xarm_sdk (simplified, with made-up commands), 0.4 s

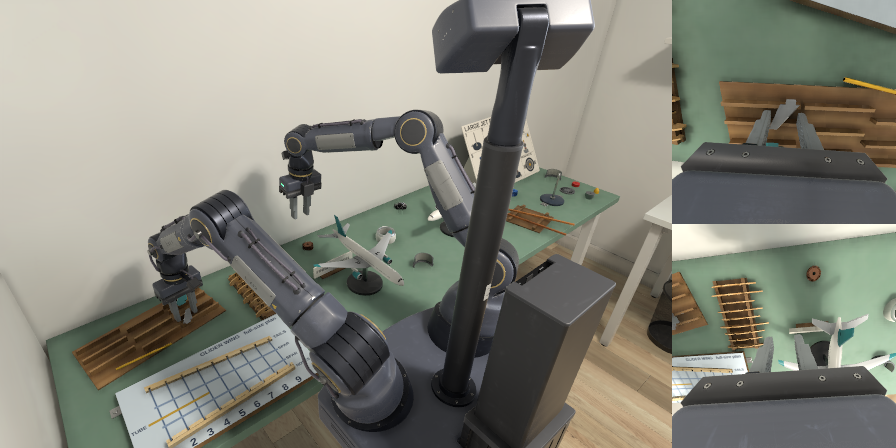R 576 -26 225, 8 3 -100, -2 -100 -3, 30. L 597 345 36, 0 1 -100, -13 99 1, 38. Base. Camera -335 521 848, 68 -50 -53, -60 -80 -1
right.set_servo_cartesian([575.6, -25.8, 224.8, -178.4, -4.4, -1.1])
right.set_gripper_position(231)
left.set_servo_cartesian([596.8, 344.7, 36.5, 179.6, -0.2, -172.3])
left.set_gripper_position(290)
base.move(0.0, 0.0, 0.0)

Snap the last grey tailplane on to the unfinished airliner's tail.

right.set_servo_cartesian([575.6, -25.6, 224.8, -178.3, -4.4, -1.1])
left.set_servo_cartesian([597.2, 344.2, 27.9, 179.6, -0.1, -172.3])
base.move(0.0, 0.1, 0.0)
